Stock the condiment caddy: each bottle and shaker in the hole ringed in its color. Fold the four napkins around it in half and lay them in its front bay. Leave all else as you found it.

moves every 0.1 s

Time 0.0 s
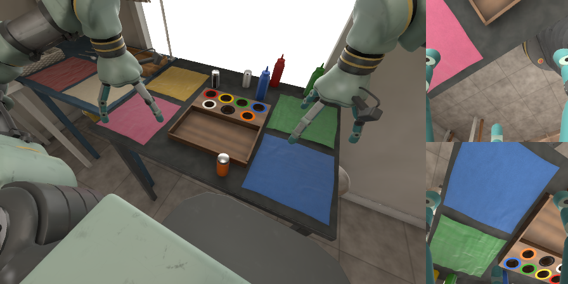C550 R563577328500600500412500548142t500418647i571541647m429541647e609527275 L446578347500600500588500452142t500582647i571459647m429459647e386543321 E529550

R500499498 L500498499t500499500i499501500m501500500
L501498498500499500500t500491500i492505500m508505500
L502498498500498500500t500488500i490506500m510506500
L504499498500495500500t500489500i490505500m510506500
L507499497500491500500t500492500i491505500m509505500
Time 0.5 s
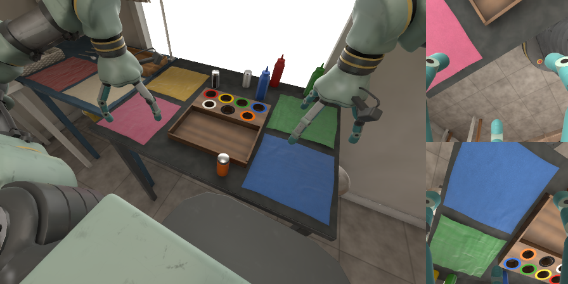C550 R563577328500600500412500548142t500418647i571541647m429541647e609527275 L447578347500600500589500454125t500570647i561465647m439465647e386543322 E529550

L510499497500487500500t500494500i490505500m510505500
L513499496500484500500t500495500i490506500m510505500
L514499495500481500500t500495500i491506500m509506500
L514499495501480500500t500493500i490506500m509506500
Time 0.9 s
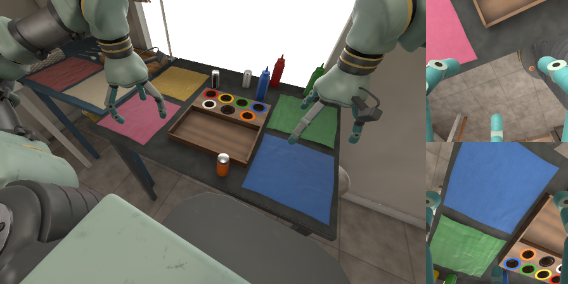C550 R563577328500600500412500548142t500418647i571541647m429541647e609527275 L451578346500600500596500472103t500563647i550471647m450471647e388543324 E529550

L514499495501480500500t500492500i490506500m510506500
L514499495500480500500t500492500i490505500m510506500
L515499495500480500500t500492500i496502500m504502500
L515499495500479500500t500492500i496502500m504502500
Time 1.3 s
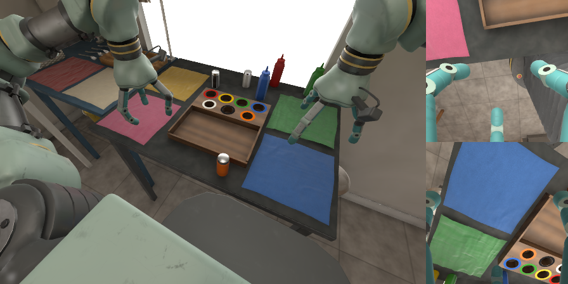C550 R563577328500600500412500548142t500418647i571541647m429541647e609527275 L456579345500600500600500497080t500553647i539477647m461477647e392542328 E529550

L515499496500479500500t500492500
L515499496500480500500t500498500i494504499m507504499
L515499496500480500500t500487497i480512494m520512494
L515499495500480500500t500496499i496502499m504502499
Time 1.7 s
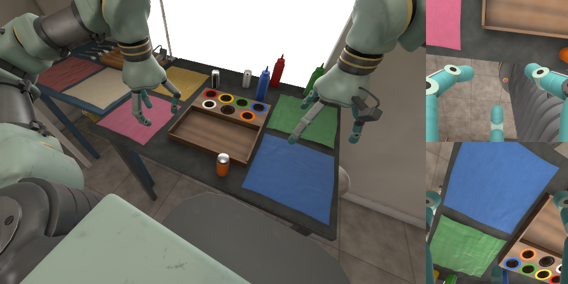C550 R563577328500600500412500548142t500418647i571541647m429541647e609527275 L461579344500600500598500522063t500545647i532482646m469482646e396542331 E529550

L515500495500479500500t500498500i506497501m494497501
L515499495500480500500
L514499495500480500500i507496501
L514499495501480500500
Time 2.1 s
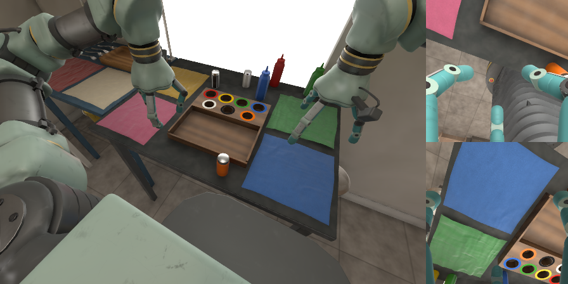C550 R563577328500600500412500548142t500418647i571541647m429541647e608527275 L466579342500600500589500546069t500543646i536479646m464479646e401543335 E529550

L514499495501480500500m499499500
L515499496500480500500
L515499496500480500500
L515499495500479500500
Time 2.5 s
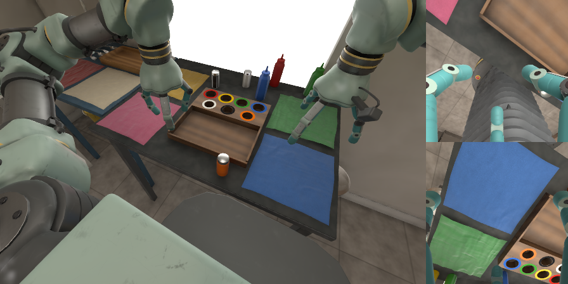C550 R563577328500600500412500548142t500418647i571541647m429541647e608527275 L471579341500600500574500567070t500543646i537479646m463479646e406544338 E529550

L515499495500479500500
L515499495500480500500
L515500495500480500500
L514500495500480500500
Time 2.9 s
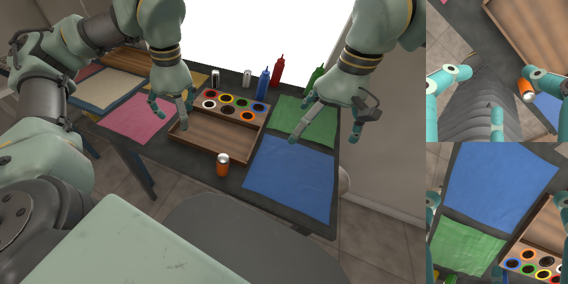C550 R563577328500600500412500548142t500418647i571541647m429541647e608527275 L477579340500600500555500584070t500543646i537479646m463479646e411545342 E529550

L514500495500480500500
L514500495500480500500
L515502494500480500500
L514503493500479500500
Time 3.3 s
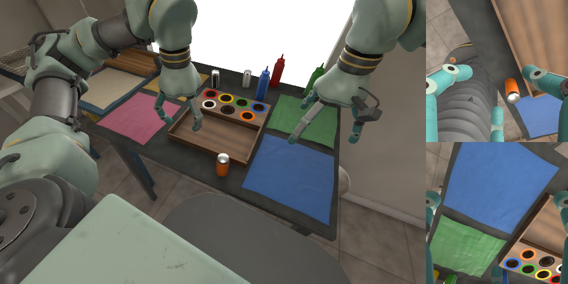C550 R563577328500600500412500548142t500418647i571541647m429541647e608527275 L482580339500600500532500595070t500543646i537479646m463479646e417546345 E529550

L514505492500479500500
L513506492501480500500e515505506
L513507491501480500500e513503505
L513507491500480500500
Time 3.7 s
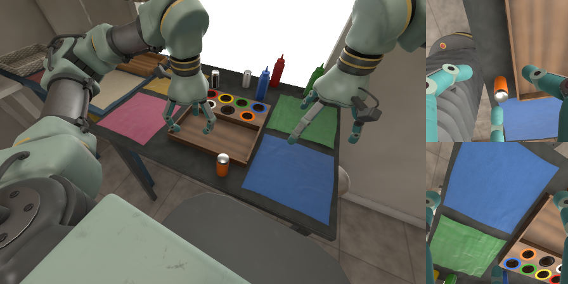C550 R563577328500600500412500548142t500418647i571541647m429541647e608527275 L486583336500600500507500600070t500543646i537479646m463479646e422549347 E529550

L513507491500480500500
L513506492500480500500
L513507492500480500500e515507506
L513507492500479500500e514505505
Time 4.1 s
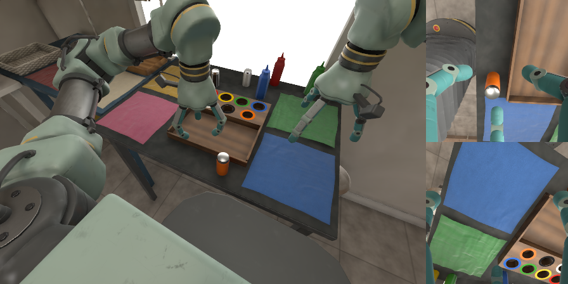C550 R563576328500600500412500548142t500418647i571541647m429541647e608526275 L491585334500600500482500598070t500543646i537479646m463479646e428550349 E529550

R501499499 L513507492500479500500e515507504
L513508491500480500500e516509504
L513507491500480500500e515508504
L513506491501480500500e514506504
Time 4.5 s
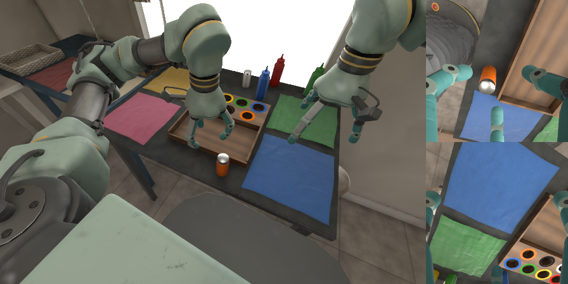C550 R563577328500600500412500548142t500418647i571541647m429541647e608527275 L496589331500600500457500590070t500543646i537479646m463479646e433554350 E529550

L513507492501480500500e516505503
L513507492500480500500e513504503
L513507492500480500500e513506503
L513507491500479500500
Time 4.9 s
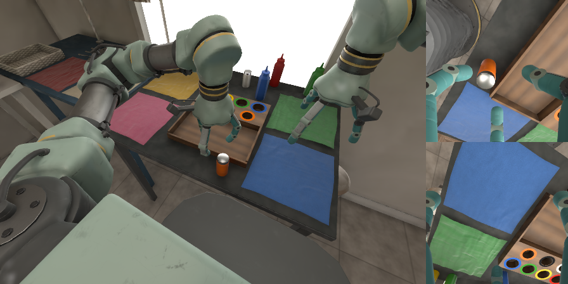C550 R563577328500600500412500548142t500418647i571541647m429541647e608527275 L500592329500600500436500577070t500543646i537479646m463479646e438555352 E529550

L513506491500479500500
L513507491500480500500e514505502
L512506493500482499500
L510505493500484500500
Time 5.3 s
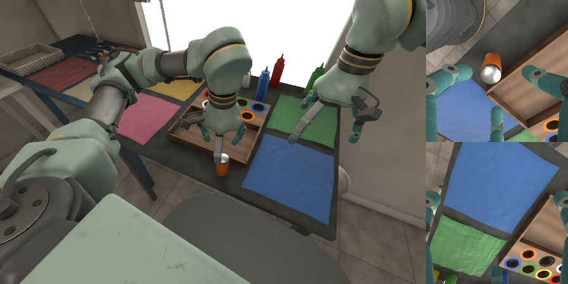C550 R563577328500600500412500548142t500418647i571541647m429541647e608527275 L505595326500600500419500558070t500543646i537479646m463479646e444557352 E529550

L507503495500488500500
L504502496500492500500
Le501500500
L501500498
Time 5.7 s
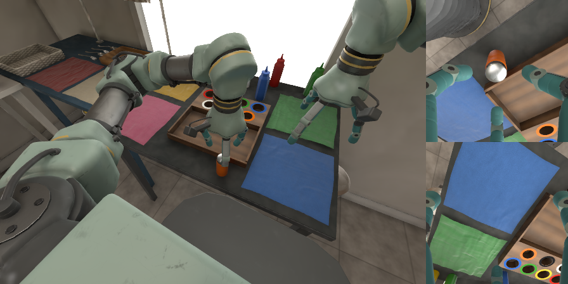C550 R563577328500600500412500548142t500418647i571541647m429541647e608527275 L507596325500600500412500548070t500543646i537479646m463479646e447559352 E529550

hold
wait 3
L500498498
L500497497
hold
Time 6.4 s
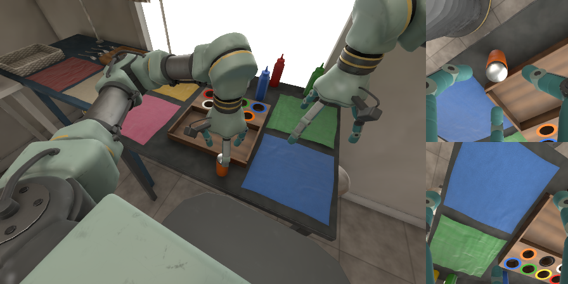C550 R563577328500600500412500548142t500418647i571541647m429541647e608527275 L507596325500600500412500548070t500543646i537479646m463479646e447558352 E529550

hold
hold
L500500499t500495500i496502500m504502500
L500502499
L500506499t500495500i496502500m504502500
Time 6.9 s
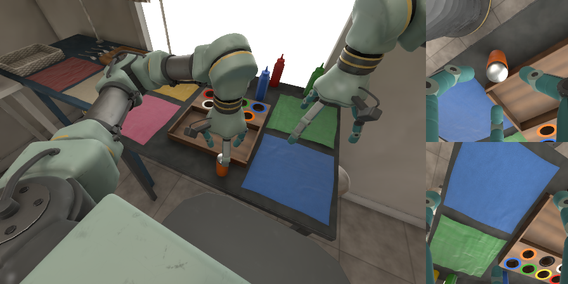C550 R563577328500600500412500548142t500418647i571541647m429541647e608527275 L507596325500600500413500548063t500539647i534480646m466480647e447559352 E529550

L500510499t500495500i496502500m504502500
L500515499t500496499i495503499m505503499
L500518499t500486496i483510494m517510494
L500520499t500496499i496503499m505503499
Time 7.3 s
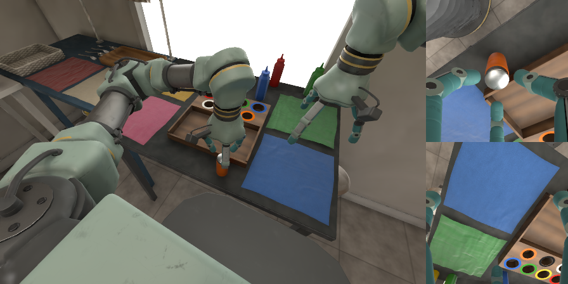C550 R563577328500600500412500548142t500418647i571541647m429541647e608527275 L507602325500600500412500548040t500529644i524486644m476486644e446562352 E529550

L500520499t500503501i503498501m497499501
L500518499
L499514498i505497502m495497502
L500509498
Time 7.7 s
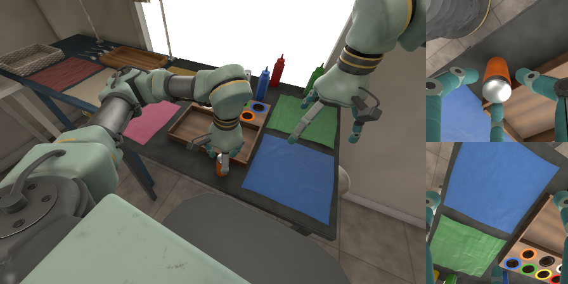C550 R563577328500600500412500548142t500418647i571541647m429541647e608527275 L507609325500600500413500548054t500535646i530483646m470483646e445567351 E529550

L500505499
L500502499
hold
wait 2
Lt500496500i496503500m505503500
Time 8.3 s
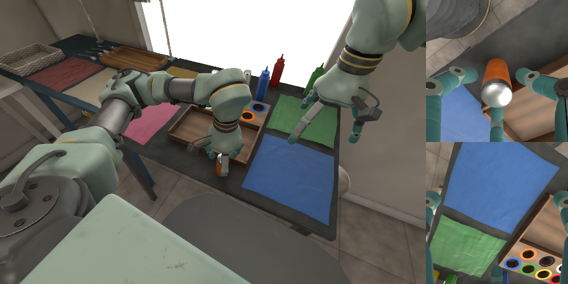C550 R563577328500600500412500548142t500418647i571541647m429541647e608527275 L507610325500600500413500548055t500535646i531482647m470483647e444568351 E529550

hold
Lt500496500i496502500
Lt500496500i495502500m505503500
Lt500496500i496502500m505503500
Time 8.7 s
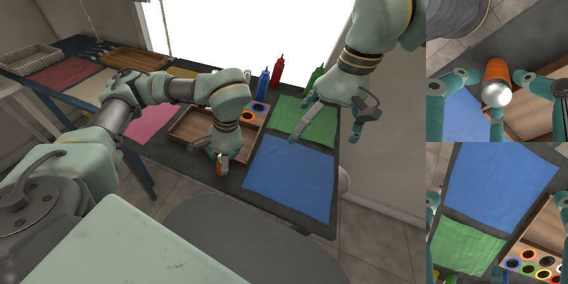C550 R563577328500600500412500548142t500418647i571541647m429541647e608527275 L507610325500600500413500548044t500530646i526485647m475486647e444568351 E529550

Lt500496500i496502500m505503500
Lt500496501i496503500m505503500
Lt500496501i496503500m505503500
Lt500498500i499500500m500500499
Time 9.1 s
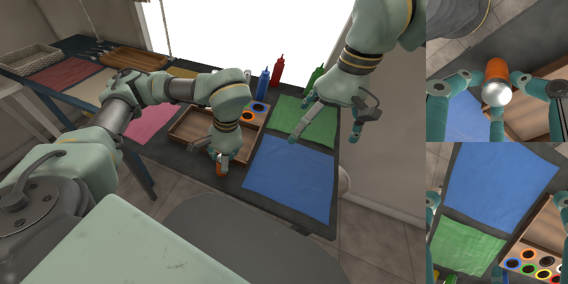C550 R563577328500600500412500548142t500418647i571541647m429541647e608527275 L507610325500600500413500548035t500526647i523487647m479488647e444568351 E529550

Lt500496498i493504497m507504497
Lt500491496i487507494m514508493
Lt500487494i483510491m518510491
hold
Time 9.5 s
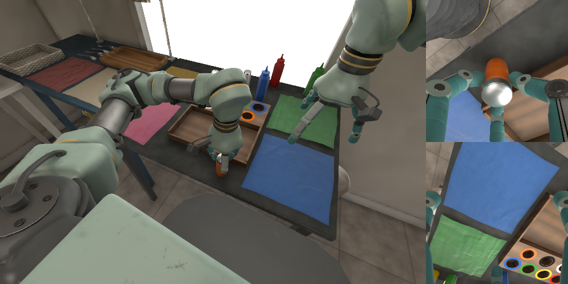C550 R563577328500600500412500548142t500418647i571541647m429541647e608527275 L507610325500600500413500548033t500525646i522488646m480489646e444568351 E529550

hold
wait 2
L500495499
L500491499
L500482499
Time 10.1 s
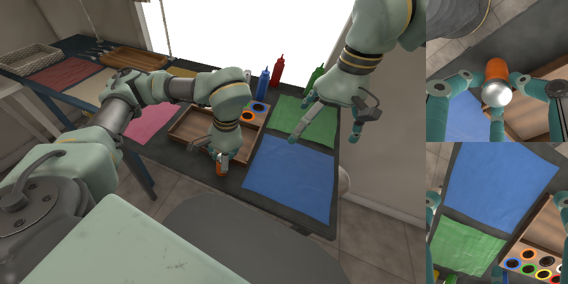C550 R563577328500600500412500548142t500418647i571541647m429541647e608527275 L507609325500600500412500548032t500524646i521488646m480489646e445567351 E529550

L500475499
L502465502
L504460506
L509466518
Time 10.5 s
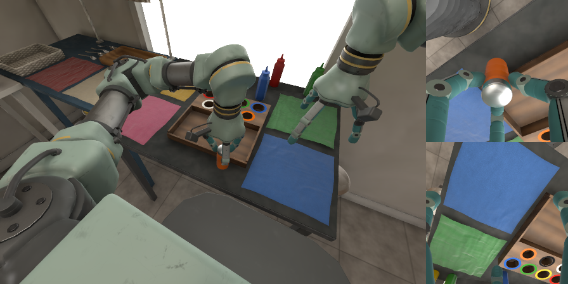C550 R563577328500600500412500548142t500418647i571541647m429541647e608527275 L507598326500600500413500548032t500524646i521488646m480489646e446560352 E529550

L515478530
L518490539
L520496542
L520498542
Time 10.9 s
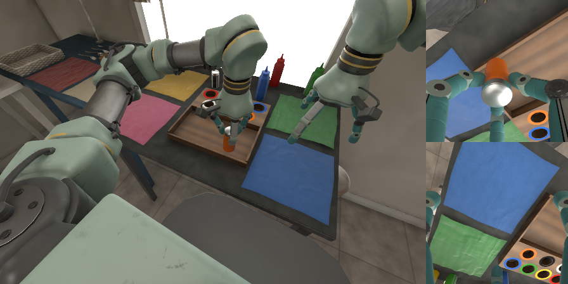C550 R563577328500600500412500548142t500418647i571541647m429541647e608527275 L513593339500600499413500548032t500524646i521488646m480489646e447553353 E529550

L520499542501499500500
L520498542
L520498542
L520498542
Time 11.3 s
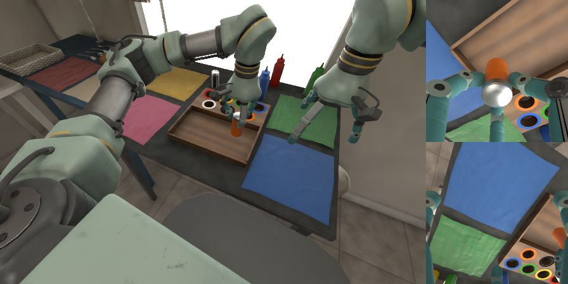C550 R563577328500600500412500548142t500418647i571541647m429541647e608527275 L520593354500600499412500548032t500524646i521488646m480489646e452550353 E529550

L519498542
L520498542
L520499541
L520499541
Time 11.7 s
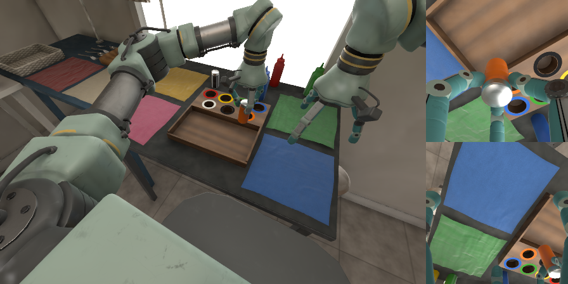C550 R563577328500600500412500548142t500418647i571541647m429541647e608527275 L527593370500600499412500548032t500524646i521488646m480489646e461547352 E529550

L518502539
L515507532
L510512522
L505512510
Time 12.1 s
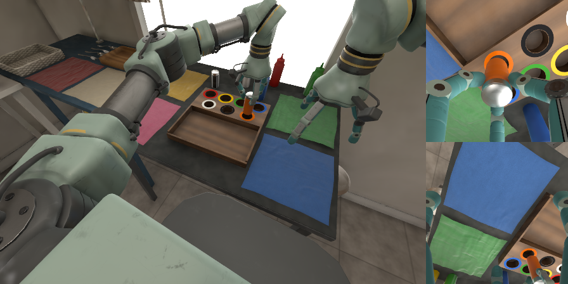C550 R563577328500600500412500548142t500418647i571541647m429541647e608527275 L533596383499600499412500548032t500524646i521488646m480489646e470546351 E529550

L502510503
L500505499
hold
hold
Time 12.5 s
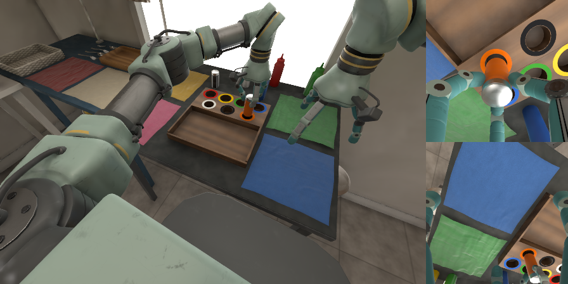C550 R563577328500600500412500548142t500418647i571541647m429541647e608527275 L534599384500600500412500548032t500524646i521488646m480489646e471548351 E529550

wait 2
L500499498
L499500498
L499501498
L499503498
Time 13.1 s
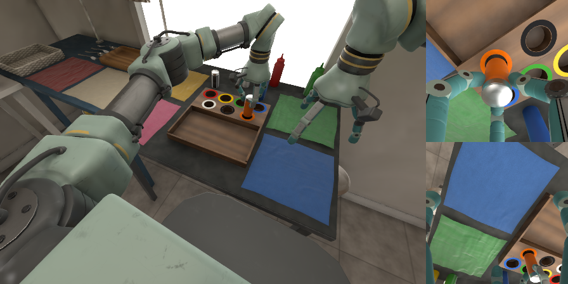C550 R563577328500600500412500548142t500418647i571541647m429541647e608527275 L533600384500600500412500548032t500524646i521488646m480489646e471549351 E529550

L500504498
L500505498
L500505498
L500505498i484508493m517508492
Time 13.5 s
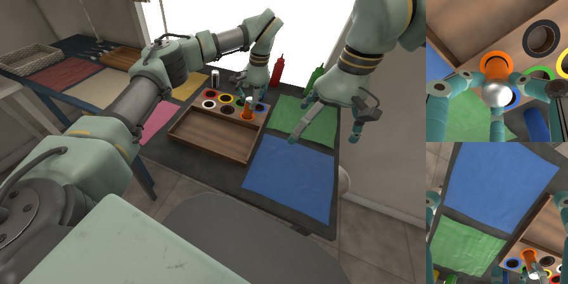C550 R563577328500600500412500548142t500418647i571541647m429541647e608527275 L534602384500600500412500548032t500524646i521488646m480489646e471550351 E529550

L499505498
L499505499
L499505499
L500505499
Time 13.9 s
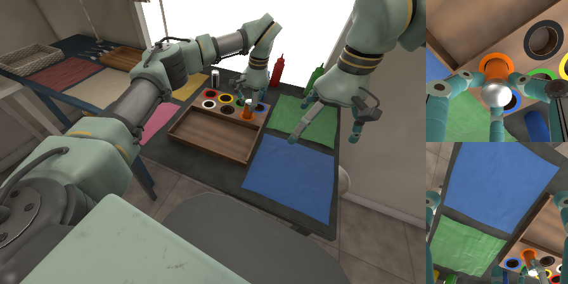C550 R563577328500600500412500548142t500418647i571541647m429541647e608527275 L533604384500600500412500548032t500524646i521487646m480488646e471552351 E529550

L500505498
L500505498
L500505498
L499505499
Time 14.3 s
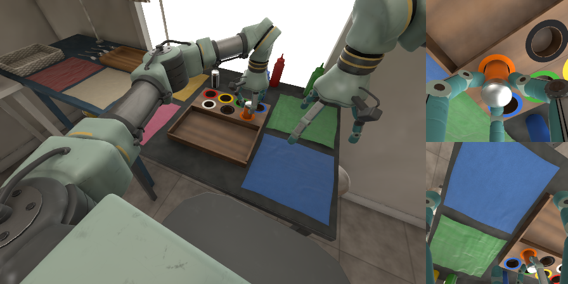C550 R563577328500600500412500548142t500418647i571541647m429541647e608527275 L534607383500600500412500548032t500524646i521487646m480488646e471553351 E529550

L499505499
L499505499
L500505499
L500498498
